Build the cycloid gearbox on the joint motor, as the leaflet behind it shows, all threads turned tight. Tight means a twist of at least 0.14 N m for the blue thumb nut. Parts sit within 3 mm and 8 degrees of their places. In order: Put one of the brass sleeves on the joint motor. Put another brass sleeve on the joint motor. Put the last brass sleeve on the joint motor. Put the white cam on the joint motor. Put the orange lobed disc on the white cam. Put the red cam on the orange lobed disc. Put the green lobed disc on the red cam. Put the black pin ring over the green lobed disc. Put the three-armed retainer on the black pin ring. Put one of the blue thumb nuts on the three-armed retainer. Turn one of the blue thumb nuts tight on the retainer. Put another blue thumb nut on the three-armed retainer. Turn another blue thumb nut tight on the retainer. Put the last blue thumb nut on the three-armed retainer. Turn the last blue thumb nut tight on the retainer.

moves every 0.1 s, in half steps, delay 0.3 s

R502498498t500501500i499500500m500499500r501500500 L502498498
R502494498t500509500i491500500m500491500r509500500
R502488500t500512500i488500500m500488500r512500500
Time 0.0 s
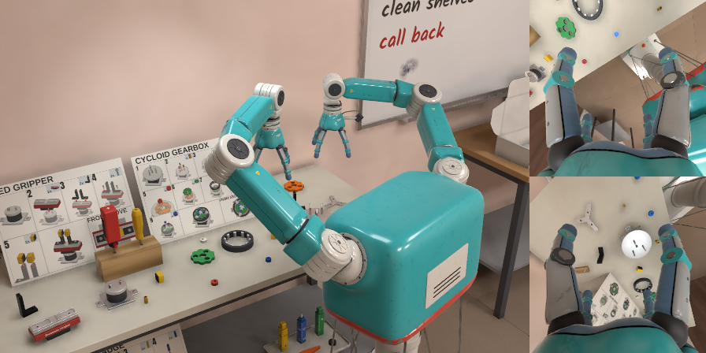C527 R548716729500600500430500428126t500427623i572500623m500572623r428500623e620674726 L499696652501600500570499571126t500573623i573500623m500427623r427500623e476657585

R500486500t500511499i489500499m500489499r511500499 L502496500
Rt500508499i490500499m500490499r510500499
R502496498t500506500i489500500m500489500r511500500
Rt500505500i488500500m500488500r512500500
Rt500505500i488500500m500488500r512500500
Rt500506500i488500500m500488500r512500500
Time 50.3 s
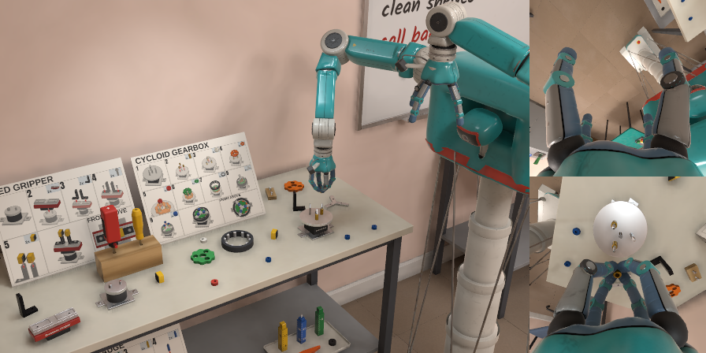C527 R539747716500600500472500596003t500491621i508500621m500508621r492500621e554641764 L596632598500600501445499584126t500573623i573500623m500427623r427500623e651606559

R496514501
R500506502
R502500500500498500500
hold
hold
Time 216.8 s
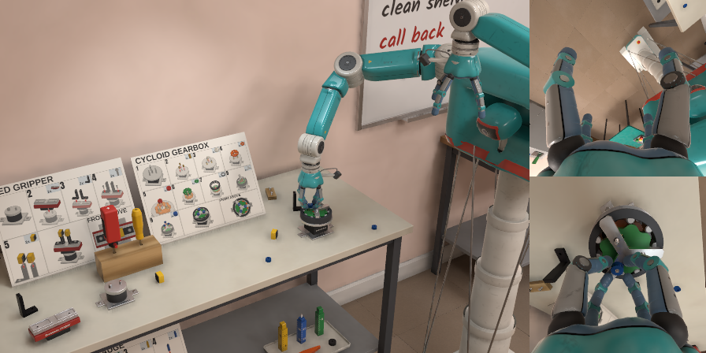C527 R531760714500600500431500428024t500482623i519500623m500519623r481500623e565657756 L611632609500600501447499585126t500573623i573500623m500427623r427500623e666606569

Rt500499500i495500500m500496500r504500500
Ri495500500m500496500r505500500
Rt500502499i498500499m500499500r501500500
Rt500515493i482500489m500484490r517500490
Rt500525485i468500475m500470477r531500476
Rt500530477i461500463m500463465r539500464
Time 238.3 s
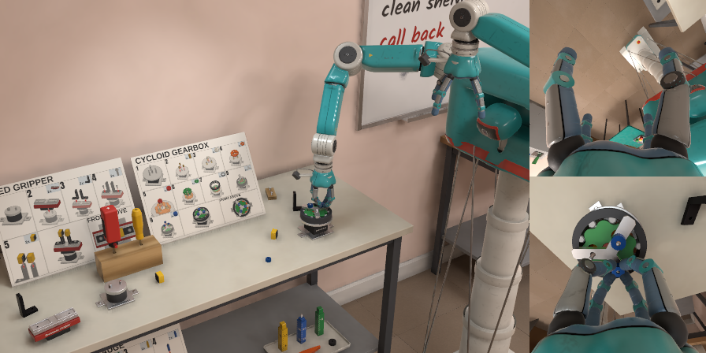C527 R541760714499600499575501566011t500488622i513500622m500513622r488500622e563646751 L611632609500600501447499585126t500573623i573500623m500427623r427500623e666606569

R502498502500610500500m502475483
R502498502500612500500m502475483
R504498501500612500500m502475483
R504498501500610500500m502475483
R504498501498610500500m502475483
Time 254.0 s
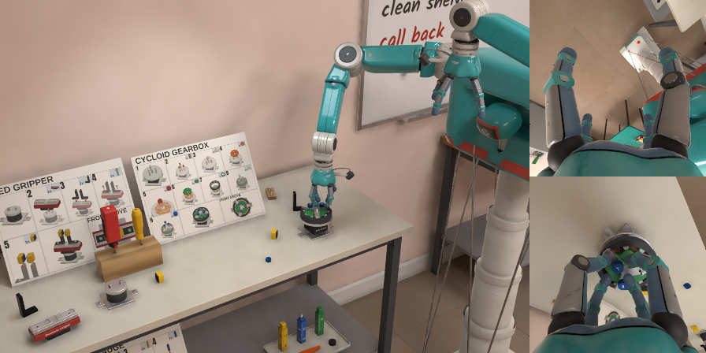C527 R541758714500600500423500436028t500479623i521500623m500521623r479500623e564648756 L611632609500600501447499585126t500573623i573500623m500427623r427500623e666605569

hold
hold
hold
hold
hold
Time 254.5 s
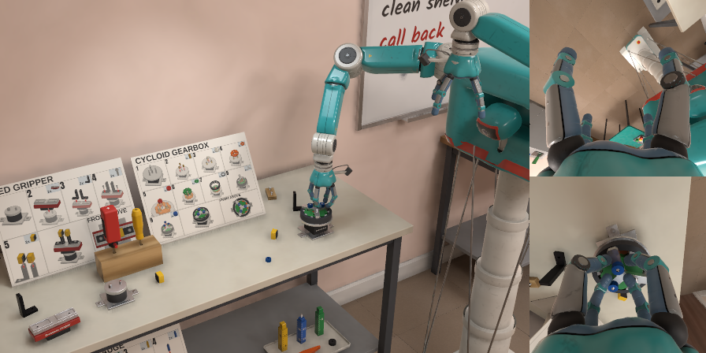C527 R541759714500600500448500415028t500479623i521500623m500521623r479500623e564649755 L611632609500600501447499585126t500573623i573500623m500427623r427500623e666605569

R502500502
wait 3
Rt500505500i494500500m500496500r505500500
hold
Rt500506500i494500500m500496501r506500500
Rt500505500i495500500m500495501r506500500
Rt500501499i498500499m500499499r502500499
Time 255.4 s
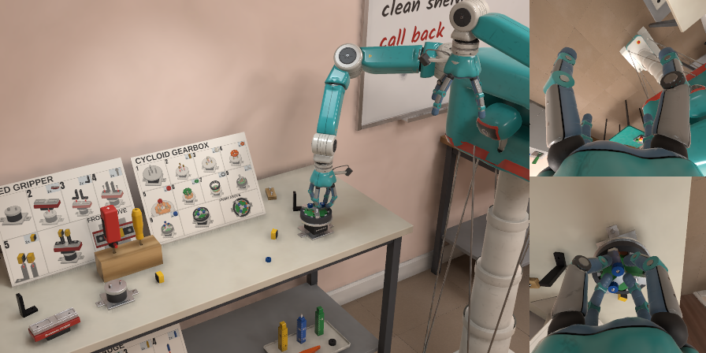C527 R542759714500600500448500415024t500481623i519500624m500519623r481500623e564649755 L611632609500600501447499585126t500573623i573500623m500427623r427500623e666605569

Rt500506497i490500495m500491495r509500495
R500498500500524500500t500508495i487500493m500488493r513500493
R502496500500564500500t500511495i483500491m500484492r516500492
R502496500500594500500t500515491i476500485m500478487r523500486
R500496500500604500500t500516490i475500483m500477485r525500484
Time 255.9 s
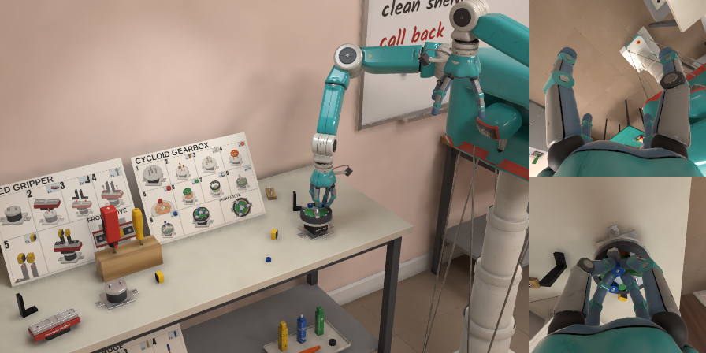C527 R542759714500600500446500416014t500487622i513500623m500515622r486500622e564649755 L611632609500600501447499585126t500573623i573500623m500427623r427500623e666605569

R500496500500606500500t500515491i476500484m500478486r524500485e499492494
R500496502500606502500i477500485m500479487r522500485
R500496502500606502500t500514492i478500486r522500487
R500494502500606500500
R500496502500606500500m500480488r521500487
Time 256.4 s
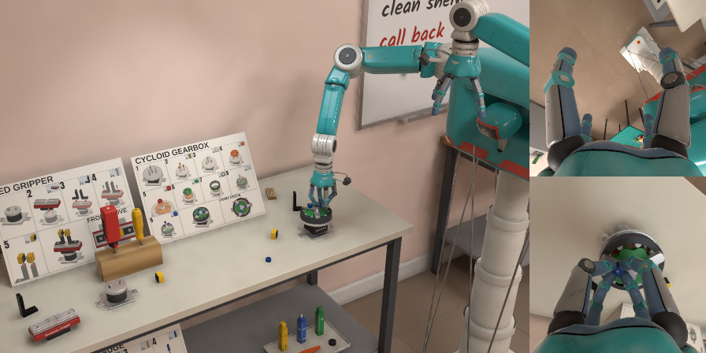C527 R542760714500600500401500487012t500488622i512500622m500513622r487500622e563649754 L611632609500600501447499585126t500573623i573500623m500427623r427500623e666605569

R502496502500604500500
R502496502500604500500t500514492i479500487m500481489e499494496
R502496502500606500500t500513492r520500487
R502496502500606500500t500513493i480500488r520500488
R502496502500606500500t500511494i483500490m500485491r517500490
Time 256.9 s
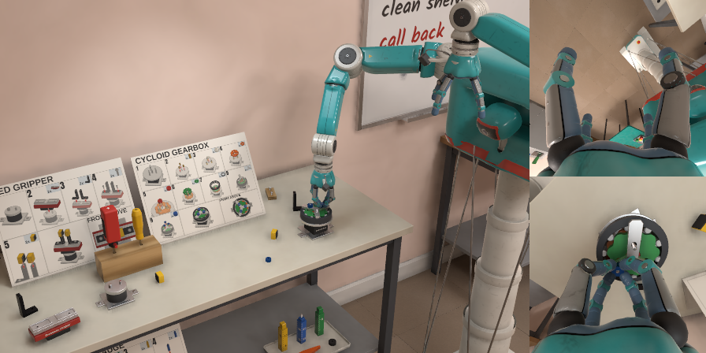C527 R541760714500600500427500568012t500488622i512500622m500513622r487500622e563649754 L611632609500600501447499585126t500573623i573500623m500427623r427500623e666605569

R502494502500606500500m500485492
R502496502500606500500
R502496502500604502500i482500490e499492496
R502496502500604502500i481500489m500483491r518500490
R502496502500606500500
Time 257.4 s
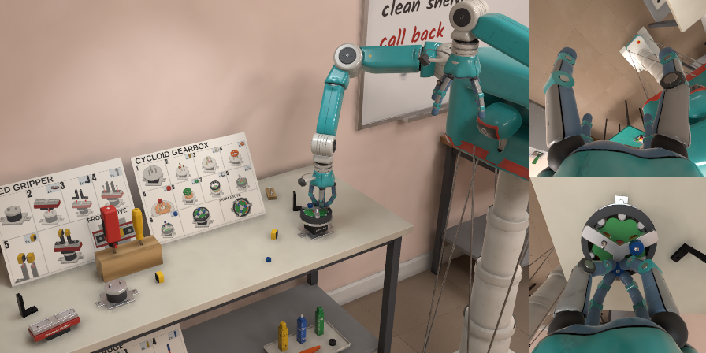C527 R541760714500600500525500597012t500488622i513500623m500513622r487500622e563649754 L611632609500600501447499585126t500573623i573500623m500427623r427500623e666605569

R502496502500606500500e499494494
R504496501500606500500
R504496501500606500500i482500490m500485492r517500490
R504496499500606500500
R504496499500606500500e498494492
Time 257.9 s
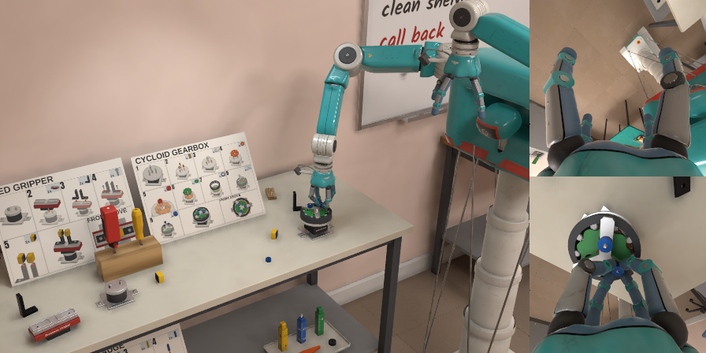C527 R541760714499600500594501534012t500488622i512500623m500513622r487500623e563648753 L611632609500600501447499585126t500573623i573500623m500427623r427500623e666605569

R502496500500604500500
R502496500500604500500
R502496500498606500500
R502496500498606500500t500511494i483500490m500486492e499494494
R502494500500606500500
